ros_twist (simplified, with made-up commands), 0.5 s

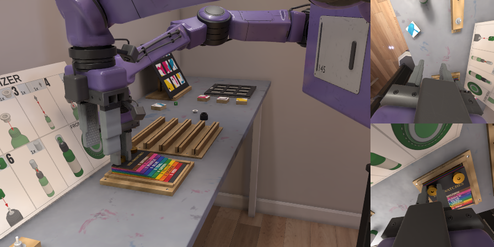R 622 -68 916, 0 1 -100, -70 -72 -1, 24. L 629 201 1062, 0 0 -100, 69 -72 0, 42. Base. Camera 554 752 1273, -11 -94 -32, -99 11 -1

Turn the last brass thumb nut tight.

right_twist: {linear: {x: -0.001, y: -0.001, z: 0.000}, angular: {x: -0.02, y: 0.00, z: -1.25}}
right_gripper: {position: 0.011}
left_twist: {linear: {x: 0.000, y: 0.000, z: 0.000}, angular: {x: 0.00, y: 0.00, z: 0.00}}
left_gripper: {position: 0.042}
cmd_vel: {linear: {x: 0.000, y: 0.000}, angular: {z: 0.000}}
